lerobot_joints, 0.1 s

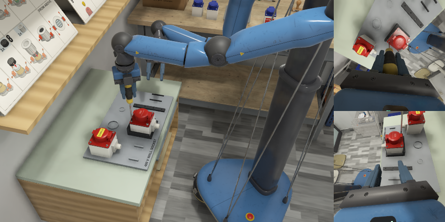R joints 46 -2 107 52 -108 93, 412 -315 163, 43 64 -64, 83 -55 0, 47. L joints -39 57 38 0 -95 115, 581 -190 232, 0 0 -100, -97 23 0, 30. Torso joints 845. Base. Camera 868 694 1025, -33 -64 -69, -89 46 -1
{"right_j1.pos": 45.5, "right_j2.pos": -2.4, "right_j3.pos": 106.5, "right_j4.pos": 52.2, "right_j5.pos": -108.0, "right_j6.pos": 93.5, "right_grip.pos": 51, "left_j1.pos": -38.9, "left_j2.pos": 57.2, "left_j3.pos": 38.2, "left_j4.pos": 0.2, "left_j5.pos": -95.3, "left_j6.pos": 115.5, "left_grip.pos": 32, "t1.pos": 845.0, "forward.pos": 0.0, "left.pos": 0.0, "turn_left.pos": 0.0}

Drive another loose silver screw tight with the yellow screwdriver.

{"right_j1.pos": 45.5, "right_j2.pos": -2.5, "right_j3.pos": 106.5, "right_j4.pos": 52.2, "right_j5.pos": -108.0, "right_j6.pos": 93.5, "right_grip.pos": 51, "left_j1.pos": -39.0, "left_j2.pos": 57.5, "left_j3.pos": 37.6, "left_j4.pos": 0.1, "left_j5.pos": -95.0, "left_j6.pos": 140.5, "left_grip.pos": 0, "t1.pos": 845.0, "forward.pos": -0.1, "left.pos": 0.1, "turn_left.pos": 0.0}
